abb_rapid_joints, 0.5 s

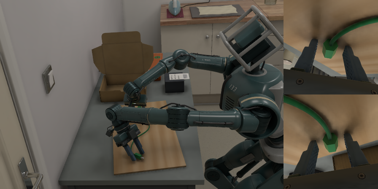R joints 104 -1 -124 51 -79 99 -42, 572 -134 825, -3 -55 -83, 100 -6 1, 45. L joints 102 17 -120 50 -66 110 -5, 525 243 825, -45 28 -85, -53 -85 0, 45. Torso joints 229. Base. Camera 301 1316 1730, 15 -86 -49, -99 -13 -7
T_ROB_R: MoveAbsJ [104.3,-1.4,-124.4,50.8,-78.7,98.9,-42.1], vmax, fine, tool0;
T_ROB_R: g_MoveTo 45.4;
T_ROB_L: MoveAbsJ [101.9,17.0,-120.4,50.1,-66.4,109.5,-5.0], vmax, fine, tool0;
T_ROB_L: g_MoveTo 44.6;
Set_torso [229.2];
Set_base [0.0,0.0,0.0];

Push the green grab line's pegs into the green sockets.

T_ROB_R: g_MoveTo 0.0;
T_ROB_L: g_MoveTo 0.0;
Set_base [0.0,-0.2,0.0];
